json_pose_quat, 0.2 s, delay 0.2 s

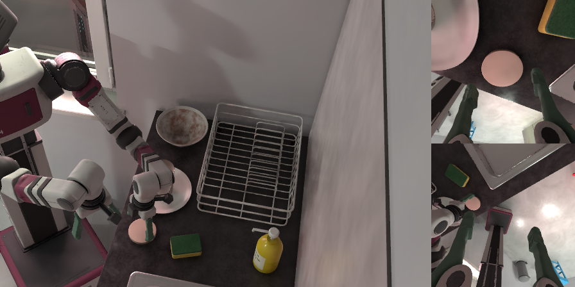R 526 57 341, 0 0 -100, 0 -100 0, 100. L 438 223 54, -1 -12 -99, 100 0 -1, 100. Camera 1255 -162 1594, -49 39 -78, 57 82 6
{"right": {"position": [0.526, 0.057, 0.341], "rotation": [0.000, -1.000, 0.000, 0.002], "gripper": 0.100}, "left": {"position": [0.438, 0.223, 0.054], "rotation": [0.040, 0.706, 0.706, -0.046], "gripper": 0.100}}

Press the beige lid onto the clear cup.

{"left": {"position": [0.438, 0.225, 0.041], "rotation": [0.042, 0.706, 0.706, -0.044]}}
